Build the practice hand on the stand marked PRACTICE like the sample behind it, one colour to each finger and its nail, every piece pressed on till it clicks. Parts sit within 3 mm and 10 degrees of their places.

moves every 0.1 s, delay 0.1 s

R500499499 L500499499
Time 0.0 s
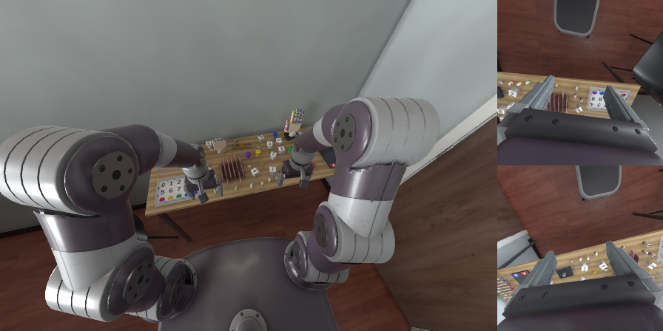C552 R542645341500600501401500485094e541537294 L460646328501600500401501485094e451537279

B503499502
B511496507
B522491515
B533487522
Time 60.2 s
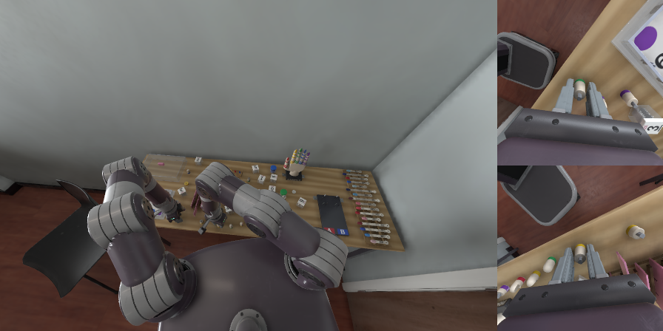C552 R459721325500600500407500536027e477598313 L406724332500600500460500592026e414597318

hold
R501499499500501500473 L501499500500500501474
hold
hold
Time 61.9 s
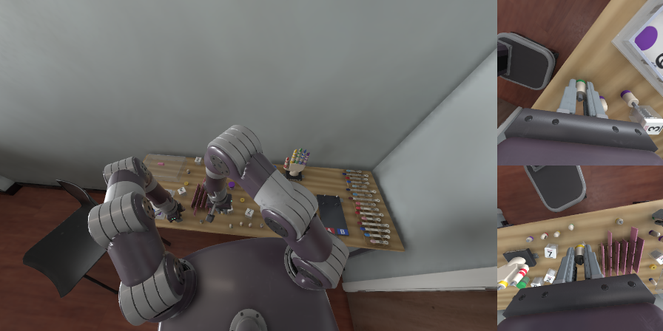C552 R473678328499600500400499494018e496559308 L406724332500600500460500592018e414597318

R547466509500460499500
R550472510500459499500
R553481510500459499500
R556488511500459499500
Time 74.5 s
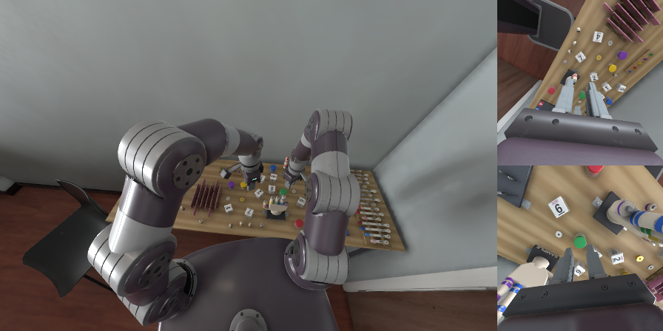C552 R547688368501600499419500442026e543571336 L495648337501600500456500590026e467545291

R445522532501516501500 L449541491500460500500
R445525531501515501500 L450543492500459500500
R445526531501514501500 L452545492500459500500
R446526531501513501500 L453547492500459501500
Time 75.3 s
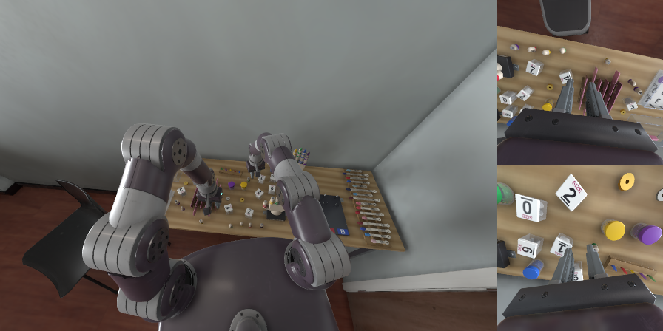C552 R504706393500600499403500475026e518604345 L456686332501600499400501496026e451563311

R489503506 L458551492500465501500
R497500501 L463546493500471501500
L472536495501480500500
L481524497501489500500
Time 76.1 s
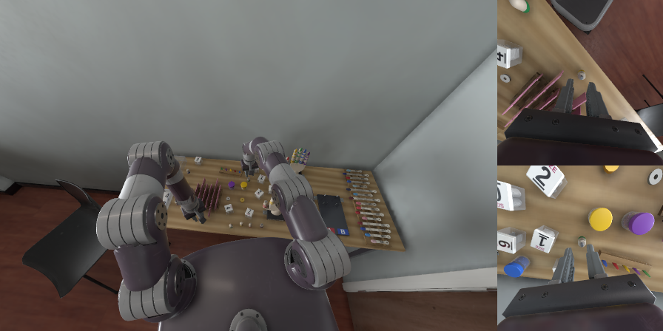C552 R500708396500600500403500475026e517606345 L436710328500600500415500447026e438582320

hold
R499502499500501500500 L500507498
R498505499 L499515497
R497508499500501499500 L499521497500501500500
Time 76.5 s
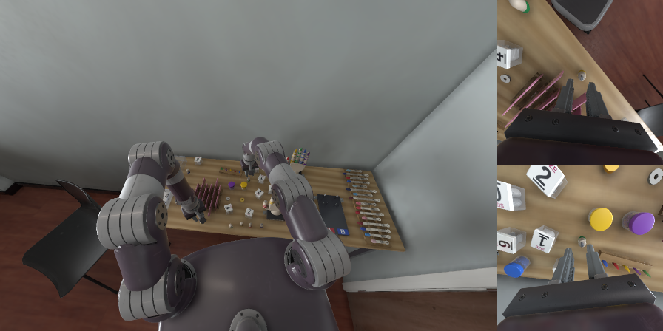C552 R500708396500600500403500476026e517608345 L436712328500600500415500447026e437585321

R497510498 L500524497
R498510498 L500521498
R500511498 L500515499
R501512499 L500507499
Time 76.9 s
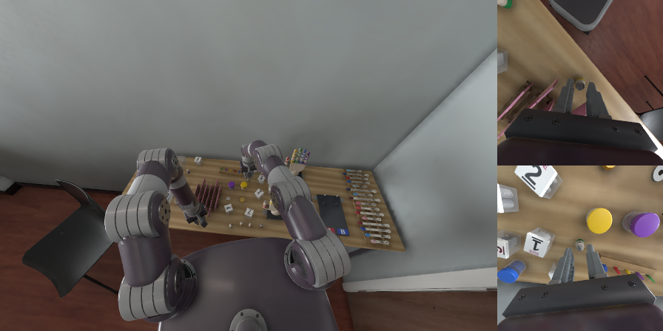C552 R499712395501600500403500477026e516611344 L436721327500600499415500448026e437593323

R501514499 L501503499501500500474
R501513500
R500511499
R500506499 L500499499500500500500
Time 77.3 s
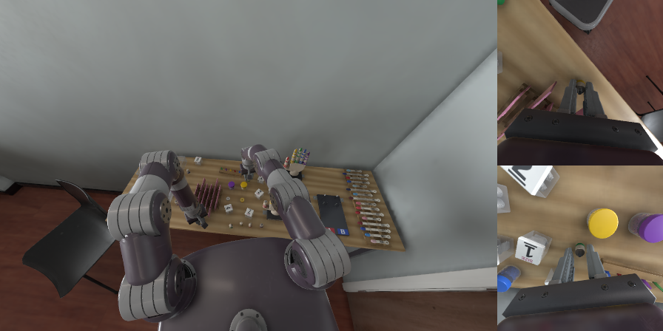C552 R499719396500600500403500477026e516619344 L436723327500600500415500448017e436595323

R500502499
R501500499
hold
R501499498500501501474
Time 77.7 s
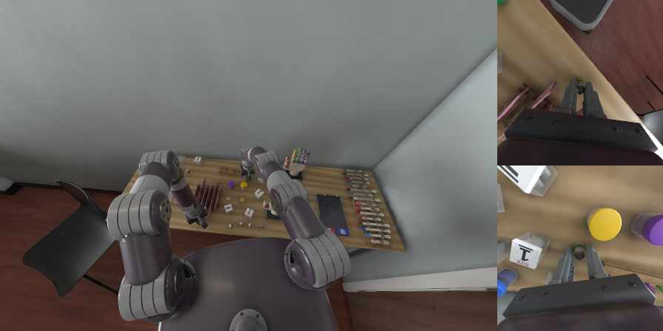C552 R499720396500600500403500477026e516620344 L436723327500600500415500448016e436595323

hold
R500499499500500500500
hold
hold
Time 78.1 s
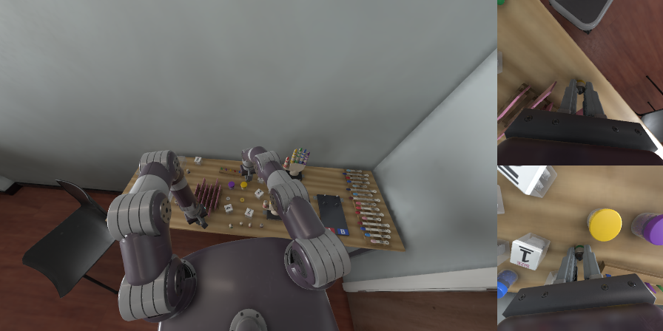C552 R498720396500600500403500477017e516620344 L436723327500600500415500448016e436595323

hold
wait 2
R502499498 L501499500
hold
L501499499
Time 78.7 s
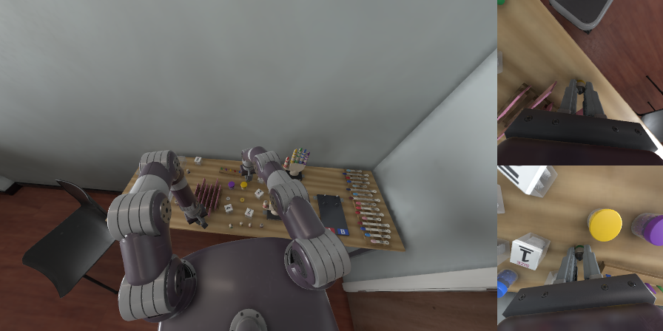C552 R499720395500600500403500477017e516619344 L436723328500600500415500448016e437595323

hold
hold
R500489499
R500476499
R501459499
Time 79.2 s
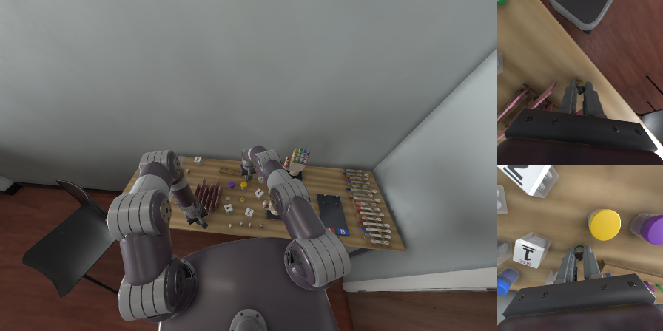C552 R499716395500600500403500477017e516615344 L436723327500600500415500448016e437595323

R503447497500501500500
R507439494500508500500
R511437491499516500500
R516439486499526500500
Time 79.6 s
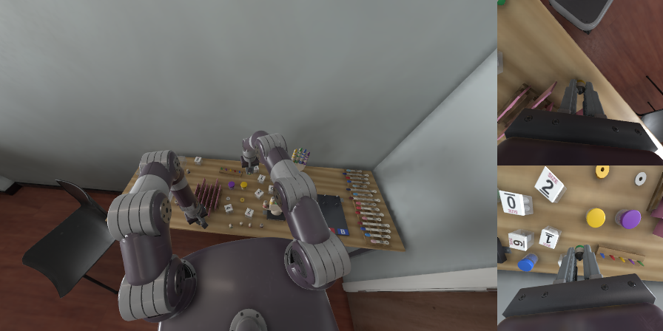C552 R501693394500600501401500488017e518591342 L436723327500600500415500448016e437595323

R520443483499533500500
R525449478499538499500
R528454474499540499500
R531461468499541500500
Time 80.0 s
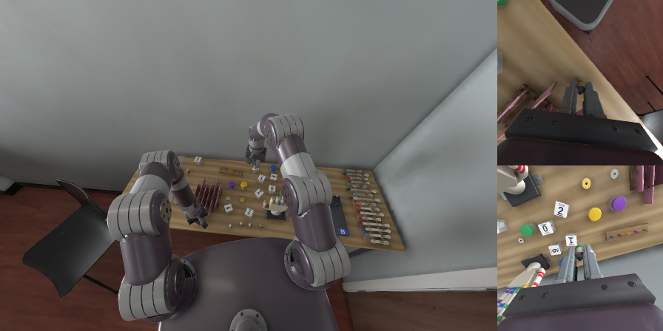C552 R511672385500600501407499538017e524569334 L436723327500600500415500448016e436595323

R533467464499541500500
R533475460499541500500
R532482456498542499500
R529490450498541499500
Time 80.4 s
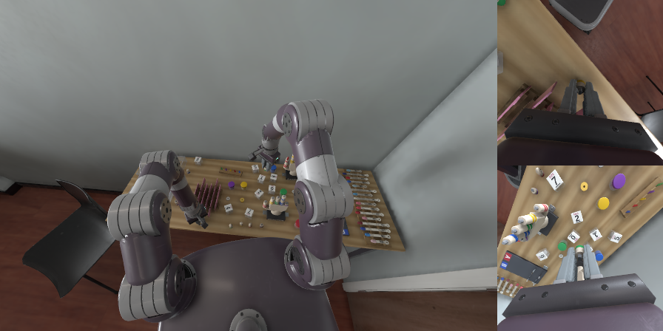C552 R524661370500600501444499583017e532554322 L436723327500600500415500448016e436595324

R525497447499540500500
R520504445500538500500
R516507447499534499500
R513504458499525499500
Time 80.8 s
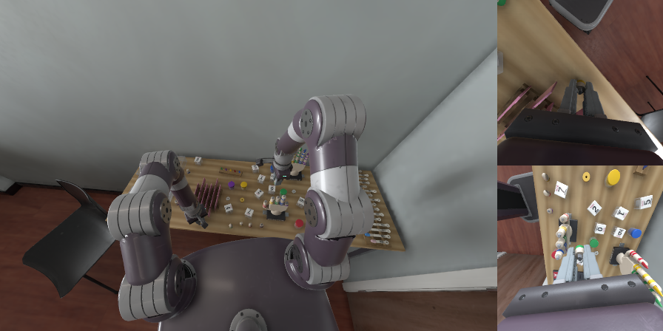C552 R532662348500600501494499600017e537546311 L436723328500600500415500448016e436595324

R511501472499516500500
R507500485499508500500
hold
hold
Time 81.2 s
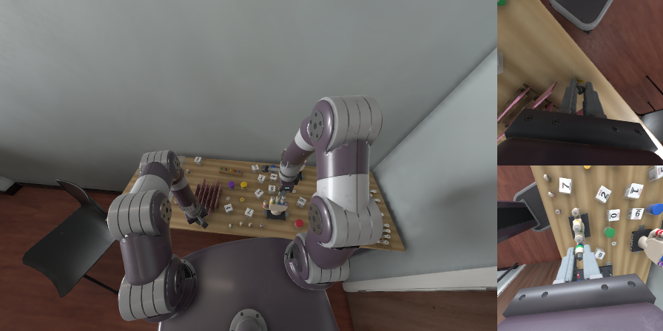C552 R535663341500600500509500600017e538545308 L436723328500600500415500448016e436595324

R500499499
R500500499
R498506498500501500500
R496512498
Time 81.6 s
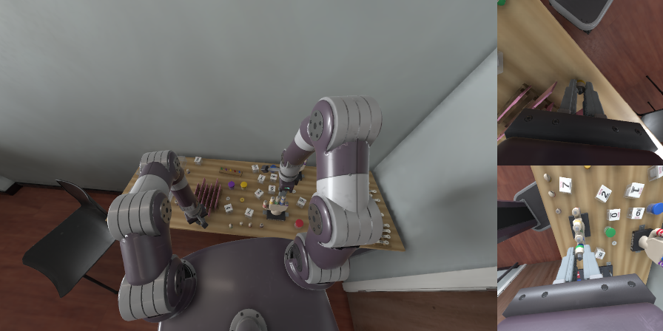C552 R535664341500600500509500600017e538545309 L436723328500600500415500448016e436595324

R496516498
R498517499
R500515499
R501512498
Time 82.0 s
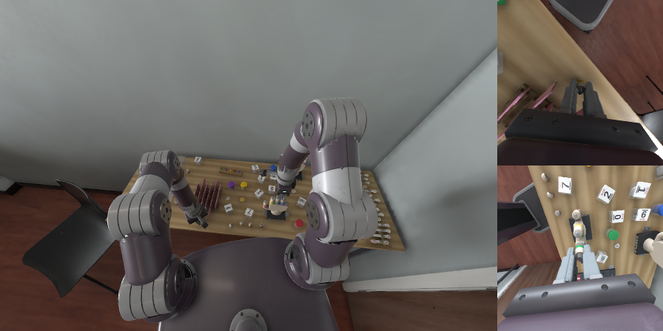C552 R534671341500600500510500600017e537550314 L436723328500600500415500448016e436595324

R501507498
R501503498
hold
hold
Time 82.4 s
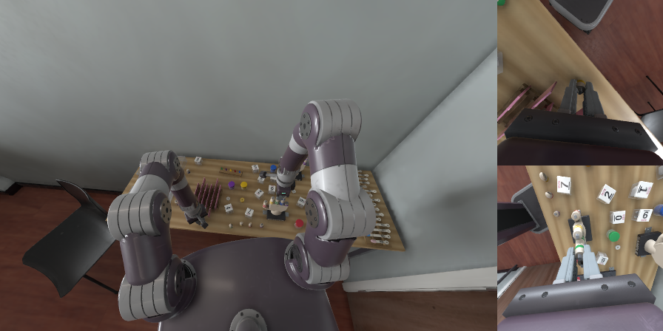C552 R534672341500600500510500600017e537551316 L436723328500600500415500448016e437595324

R501505498
R501508498
R501510498e499507512 Le500500499
R501511498e499506510 Le500500504
hold
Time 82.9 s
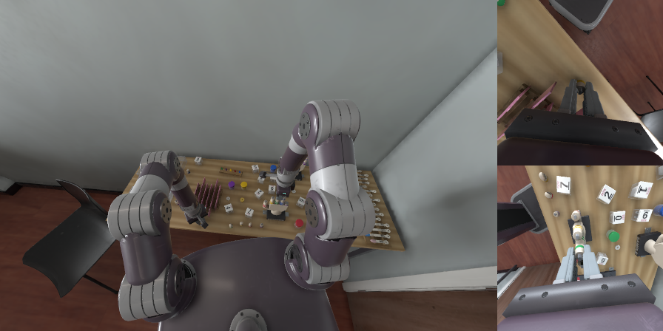C552 R534673342500600501510499600017e537551317 L436724328500600500415500448016e437595324

hold
hold
hold
R502506498
R502502498499500500510
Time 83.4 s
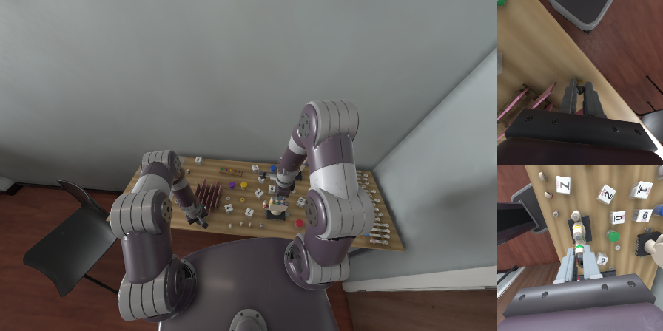C552 R534673342500600501510499600017e537552317 L436724328500600500415500448016e437596326

R502501498
R501500499
hold
R500496498 L500497498
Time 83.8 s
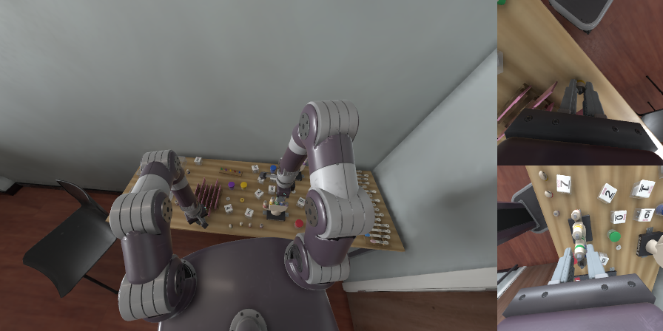C552 R534674341500600500510500600027e537552316 L436724328500600500415500448016e436595324

R500487499 L500489499
R501475499 L500477499
R504460497 L501461499
R509453495500498500500 L502447498
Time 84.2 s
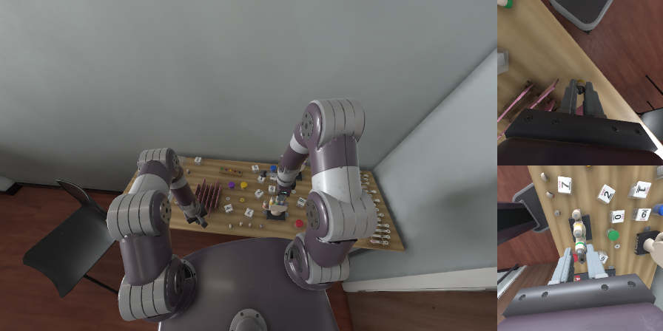C552 R534669341500600500510500600027e537548312 L436719328500600500415500448016e436591323

R517464490500491500500 L506437498
R525485486500483500500 L510434499
R532513483500472500500e507498493 L516435501e516442474
R535533483500464500500 L521436503
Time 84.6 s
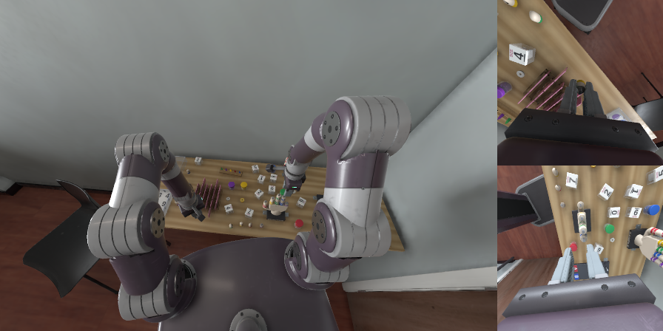C552 R542656337500600501493499600027e543541300 L439692329500600501415501448016e442562312

R534545483499458500500 L528440503
R532548485500456500500 L535443504499502500500
R532549488500457499500 L541450504499513500500
R533546492501461499500 L545457504499524500500
